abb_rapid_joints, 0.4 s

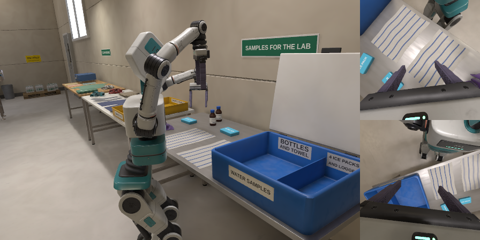R joints 166 22 -125 72 -26 115 -137, 332 -170 492, 0 0 -100, 0 100 0, 128. L joints 136 72 -120 80 -57 109 -95, 396 433 245, -11 -34 -93, -95 30 0, 100. Torso joints 300. Base. Camera 146 -1412 687, 6 96 -28, 99 -8 -7
T_ROB_R: MoveAbsJ [166.2,21.9,-125.0,72.3,-26.4,115.1,-137.5], vmax, fine, tool0;
T_ROB_R: g_MoveTo 128.0;
T_ROB_L: MoveAbsJ [136.1,71.7,-120.3,79.5,-57.3,109.3,-94.9], vmax, fine, tool0;
T_ROB_L: g_MoveTo 100.0;
Set_torso [300.0];
Set_base [0.0,0.0,0.0];

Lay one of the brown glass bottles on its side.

T_ROB_L: MoveAbsJ [133.4,77.1,-120.8,74.6,-58.0,104.5,-88.6], vmax, fine, tool0;
Set_base [0.0,-0.1,0.0];
